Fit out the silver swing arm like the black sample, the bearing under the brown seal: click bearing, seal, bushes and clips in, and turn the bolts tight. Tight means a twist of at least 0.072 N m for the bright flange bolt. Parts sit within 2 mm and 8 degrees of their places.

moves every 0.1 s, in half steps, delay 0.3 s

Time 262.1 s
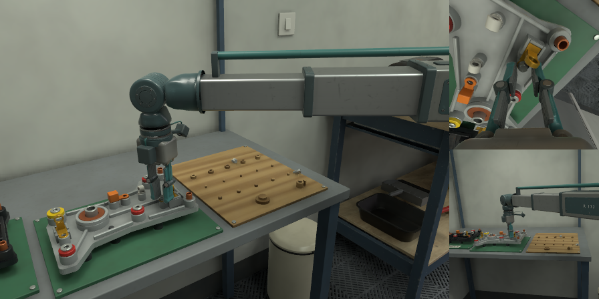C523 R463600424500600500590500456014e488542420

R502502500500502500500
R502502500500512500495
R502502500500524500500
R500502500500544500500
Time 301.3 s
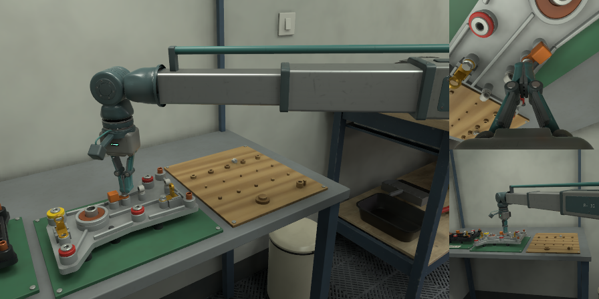C523 R443597429500600500400500506000e468540425

R500500500502342500500
R500500500500342500500
R500500500500342500500
R500502500500342500500
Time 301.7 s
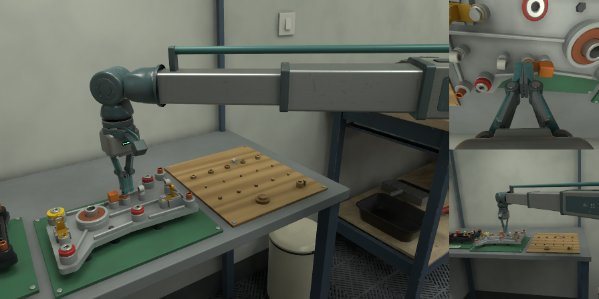C523 R443597429500600500442500419000e468540425

R500502500500342500500
R500500500500342500500
R500500500500340500500
R500500500500340500500
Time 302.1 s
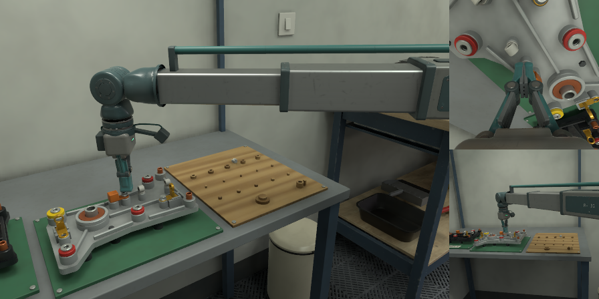C523 R443597429500600500515500401000e468540425

R500500500500340500500
R500500500500342500500
R500500500500342500500
R500500500500342500500
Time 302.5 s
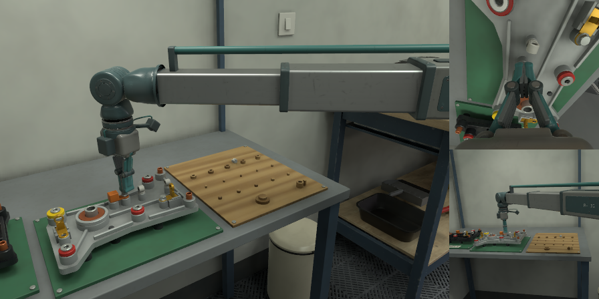C523 R443597429500600500592500460000e467540426

R500500500500342502500
R500500500500342502500
R500500500500350502500
R500506500500390500500
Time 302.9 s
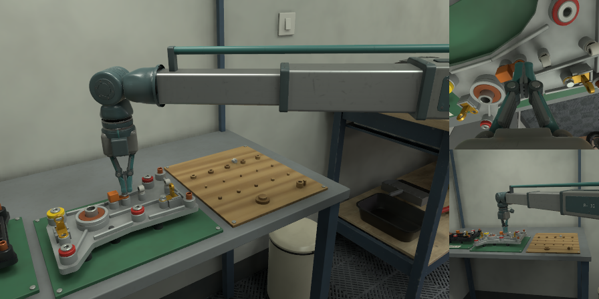C523 R443597429500600500593500536000e467540426

R500510500500446500500
R500510500500524500500
R500508500500590500500
R500510500500634500500
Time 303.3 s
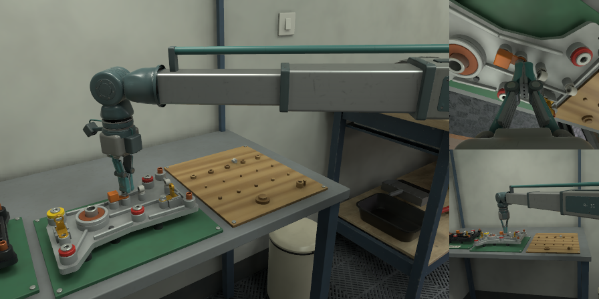C523 R443597429500600500543500590000e468540426

R498510502500654498500
R498510504500660498500
R497510506500662498500
R497510506500662498500
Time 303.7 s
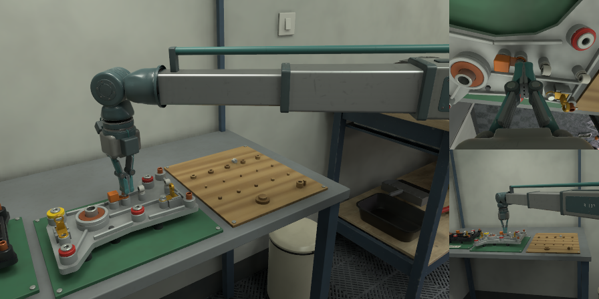C523 R443597428499600499584501554000e468540425

R499510506502662498500
R499510506502662498500
R499510506502662498500
R499510506500662500500
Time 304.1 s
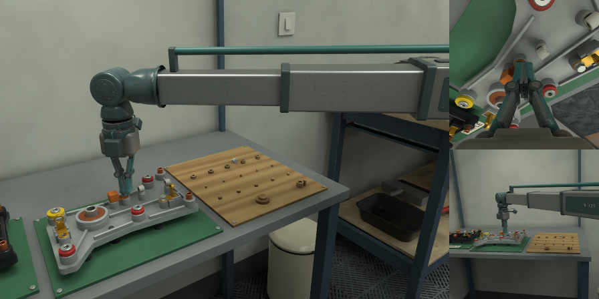C523 R443597428500600499598500479000e467540425

R499510506500662500500
R499510506500662500500
R499510506500662498500
R499510506500662498500
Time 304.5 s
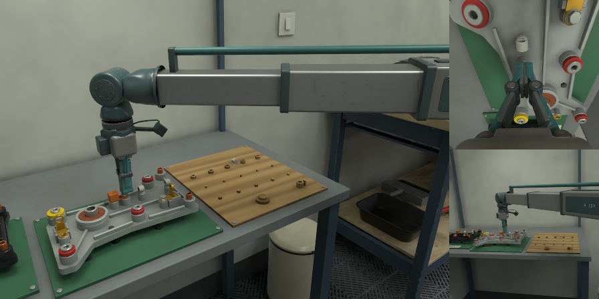C523 R443597428500600500545500411000e467540425

R499510506500662498500
R499510506500662500500
R499510506502662500500
R497510506500662498500
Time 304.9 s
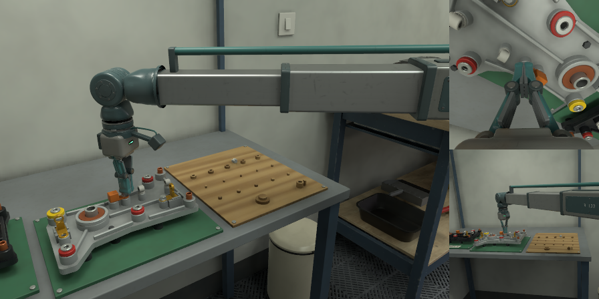C523 R443597428500600499459499409000e467540425

R497510506500662498500
R497510506500662498500
R499510506500662498500
R499510506500662498500
